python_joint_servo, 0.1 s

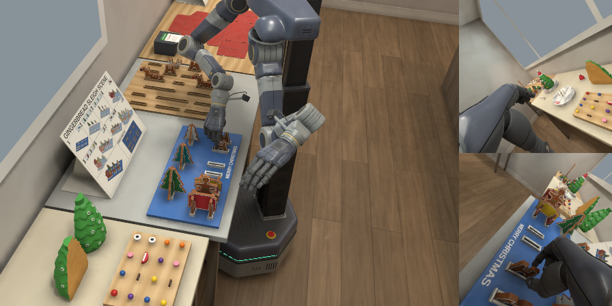R joints 6 37 -106 100 10 -59 46, 215 160 865, -2 3 -100, 42 90 2, 9, tips 14 29 125, 15 64 125, 7 44 69, -9 41 62, -21 40 56. L joints 91 44 2 92 50 -89 -37, 233 698 1169, 39 27 -88, -73 -49 -48, 96, tips 15 12 123, 21 -106 124, 4 -106 125, -13 -107 122, -28 -104 102. Torso joints 675. Base. Camera 578 1626 2128, -20 -72 -66, -97 22 6
right.servo_j([0.098, 0.641, -1.843, 1.751, 0.174, -1.032, 0.801])
right.gripper.move(0.009)
right.move_thumb(0.014, 0.029, 0.125)
right.move_index(0.015, 0.064, 0.125)
right.move_middle(0.007, 0.044, 0.069)
right.move_ring(-0.009, 0.041, 0.062)
right.move_little(-0.021, 0.040, 0.056)
left.servo_j([1.593, 0.771, 0.044, 1.614, 0.872, -1.561, -0.648])
left.gripper.move(0.096)
left.move_thumb(0.015, 0.012, 0.123)
left.move_index(0.021, -0.106, 0.124)
left.move_middle(0.004, -0.106, 0.125)
left.move_ring(-0.013, -0.107, 0.122)
left.move_little(-0.028, -0.104, 0.102)
torso.move(0.675)
base.move(0.000, 0.000, 0.000)

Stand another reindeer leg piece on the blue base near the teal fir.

right.servo_j([0.099, 0.641, -1.842, 1.752, 0.175, -1.033, 0.800])
right.gripper.move(0.011)
right.move_thumb(0.015, 0.029, 0.125)
right.move_index(0.015, 0.065, 0.126)
right.move_middle(0.007, 0.044, 0.072)
right.move_ring(-0.010, 0.041, 0.064)
right.move_little(-0.021, 0.040, 0.058)
